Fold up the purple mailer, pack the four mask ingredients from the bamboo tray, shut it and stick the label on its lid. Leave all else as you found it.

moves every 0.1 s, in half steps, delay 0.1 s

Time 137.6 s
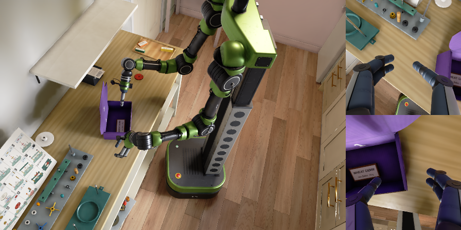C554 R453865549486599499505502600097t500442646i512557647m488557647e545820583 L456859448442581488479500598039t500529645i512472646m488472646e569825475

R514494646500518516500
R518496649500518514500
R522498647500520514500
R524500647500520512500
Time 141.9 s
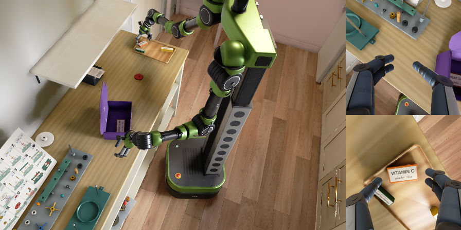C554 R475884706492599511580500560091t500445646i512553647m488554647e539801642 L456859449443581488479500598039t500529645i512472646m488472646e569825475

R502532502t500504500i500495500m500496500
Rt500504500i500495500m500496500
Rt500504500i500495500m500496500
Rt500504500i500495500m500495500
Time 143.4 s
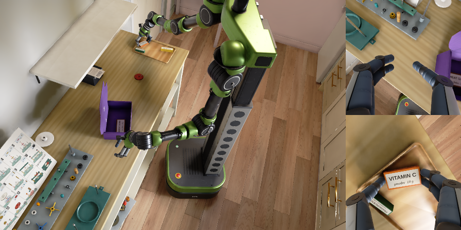C554 R475889707492599511581500558074t500453646i512543647m488545647e537797645 L456859449443581488479500598039t500529645i512472646m488472646e569825475

R500442494
R498428484502500502500t500512499i500491499m500489499
R497434464502496504500i500491499
R494452432502490506500
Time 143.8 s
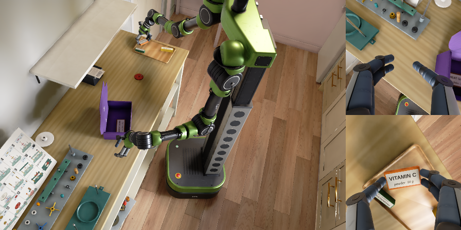C554 R474882706492599511581500558071t500455645i512542646m488544647e539802641 L456859449443581488479500598039t500529645i512472646m488472646e569825475

R489468398502486510500
R486478374502482512500
R484482359500480512500
R482482353500478512500
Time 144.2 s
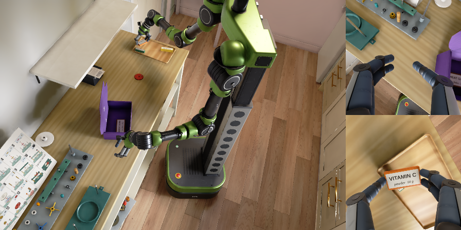C554 R472876690486598511577504564070t500455645i512542646m488544647e547814624 L456859449443581488479500598039t500529645i512472646m488472646e569825475

R482484353500478512500
R482484353502478512500
R482484355502480514500
R482482355502480512500
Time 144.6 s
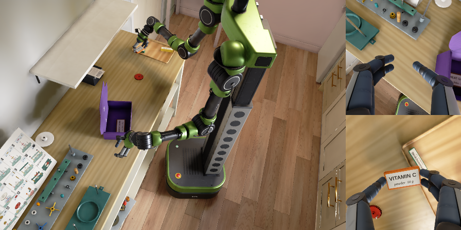C554 R469873669479597510569507572070t500455645i512542646m488544646e552819613 L456859449443581488479500598039t500529645i512472646m488472646e569825475

R482482355500480512500
R482482355502478508500
R482482355502478508500
R482482355502478506500
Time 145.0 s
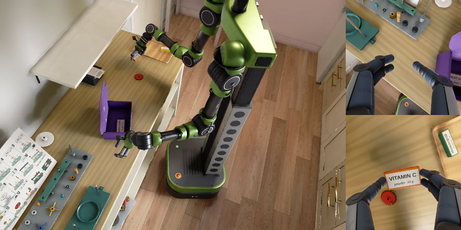C554 R466871646472596508560510579070t500455645i512542646m488544646e559823601 L456859449443581488479500598039t500529645i512472646m488472646e569825475

R482480355502480506500
R480480355504480506500
R482480355504480506500
R480480355504480506500
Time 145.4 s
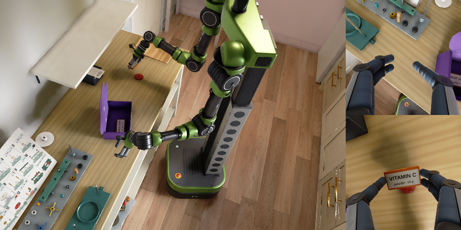C554 R462868622468595507550510586070t500455645i512542646m488544646e565825594 L456859449443581488479500598039t500529645i512472646m488472646e569825475

R482482355502478506500
R480484355502478504500
R480486357502480500500
R480490357502482496500
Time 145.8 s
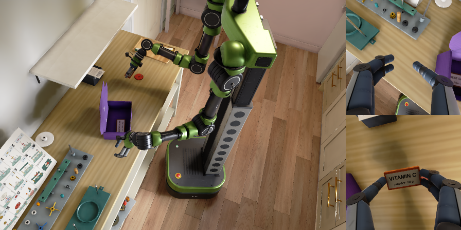C554 R458865596465593505538509592070t500455645i512542646m488544646e568825591 L456859448443581488479500598039t500529645i512472646m488472646e569825475

R480494355500482492500
R482498355500482490500
R484500353500484488500
R488502354500484488500
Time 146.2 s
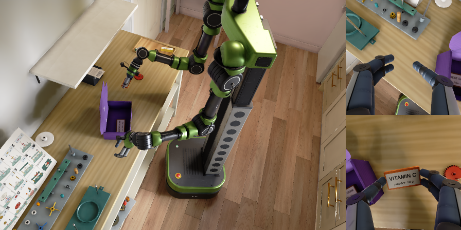C554 R455864575468595503530507595070t500455645i512542646m488544646e564825590 L456859448443581488479500598039t500529645i512472646m488472646e569825475

R494504354500484488500
R498504354500482488500
R500506354502482488500
R500506356502482488500
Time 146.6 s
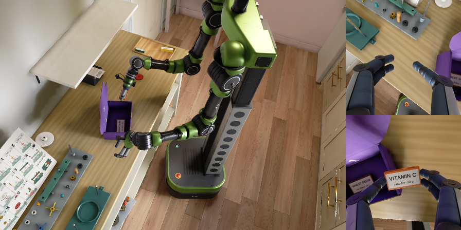C554 R453865548475597502520504598070t500455645i512542646m488544646e553823584 L456859448443581488479500598039t500529645i512472646m488472646e569825475

R500506354502484488500
R502508358500484488500
R502510364500484488500
R503518384500486490500
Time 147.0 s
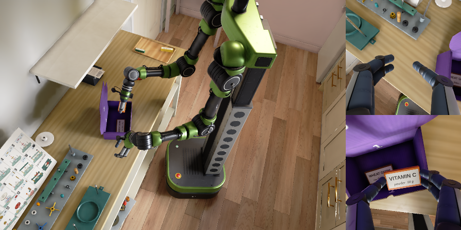C554 R453866528481598502513501599070t500455645i512542646m488544646e545820578 L456859448443581488479500598039t500529645i512472646m488472646e569825475

R503528412500490492500
R502552440
R503582464498496498500
R503592480498498500500
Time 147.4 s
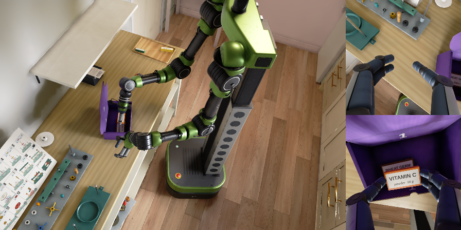C554 R453871511486599501506499600070t500455645i512542646m488544646e538816570 L456859448443581488479500598039t500529645i512472646m488472646e569825475

R502580492
R502552498
hold
hold
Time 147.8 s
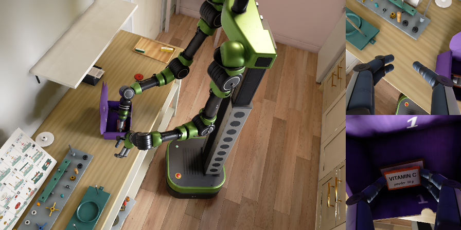C554 R453885508487599501505500600070t500455645i512542646m488544646e536814568 L456859448443581488479500598039t500529645i512472646m488472646e569825475

hold
hold
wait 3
R502500504
R502498506
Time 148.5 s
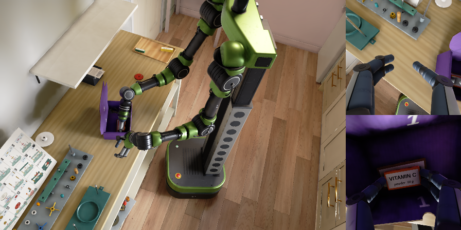C554 R453885508486599501505500600070t500455645i512542646m488544646e536815568 L456859448443581488479500598039t500529645i512472646m488472646e569825475

hold
hold
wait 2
R502496502t500506500i500496500m500495500
R502488502t500501500i500499500m500500501
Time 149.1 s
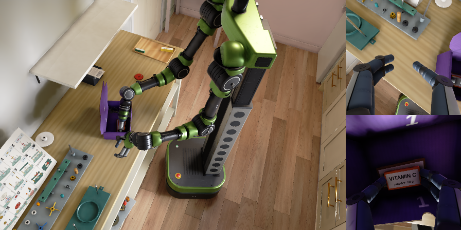C554 R453885509486599501505500600071t500455645i512542646m488544646e536815568 L456859448443581488479500598039t500529645i512472646m488472646e569825475

R502458502t500498500i500502500m500502500
R502430502t500497500i500503500m500503500
R502434502t500496500i500504500m500503500
R502458502i500503500
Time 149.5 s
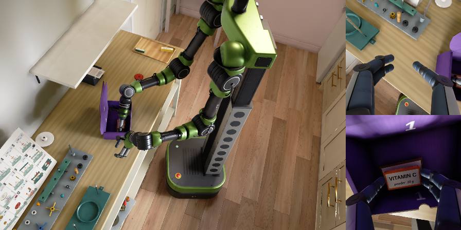C554 R453877509486599500505500600077t500452646i512545646m488547647e537815569 L456859448443581488479500598039t500529645i512472646m488472646e569825475

Rt500499500i500503500
hold
Ri500502500
hold
R502484506t500508500i500491500m500492500
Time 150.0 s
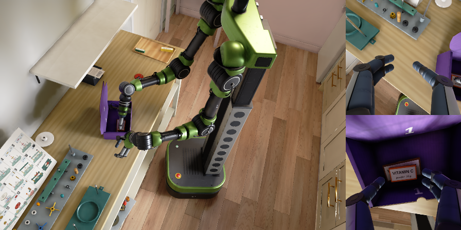C554 R453876509486599501505500600080t500451645i512548646m488548647e537815569 L456859448443581488479500598039t500529645i512472646m488472646e569825475

R502456514t500512500i500488500m500489500
R503442532500500502500t500512500i500488500m500489500
R502448556500502504500t500512500i500488500m500488500
R503468586502504508500t500502500i500498500m500498500
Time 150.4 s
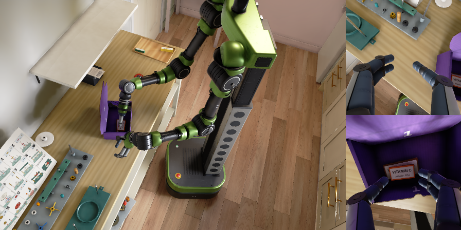C554 R453871510486599500505500600061t500460646i512538647m488539647e538816570 L456859448443581488479500598039t500529645i512472646m488472646e569825475

R505480614502504510500t500506499i500495499m500495499
R504486634502504512500t500501500i500499500m500499500
R504488644502506514500t500506499i500496499m500495499
R504490646502506514500t500502500i500498500m500497500
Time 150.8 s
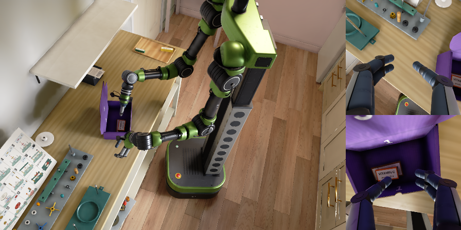C554 R453866526481598501507500600049t500467645i512532646m488533647e545820577 L456859448443581488479500598039t500529645i512472646m488472646e569825475

R504492646504506514500t500503500i500498500
R508492646504506514500t500500501
R514492646504506514500
R526492645504506514500t500499500
